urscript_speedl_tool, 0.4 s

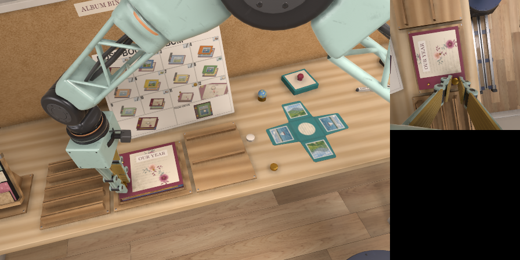R -292 725 439, 0 100 0, -8 0 -100, 21. Base. Camera 778, -8 76 65, 99 11 0

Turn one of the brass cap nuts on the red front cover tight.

speedl(in_tool([0.000, 0.000, 0.003, 0.00, 0.00, -0.66]), a=5)
rq_move(209)
set_base([0.000, 0.000, 0.000])
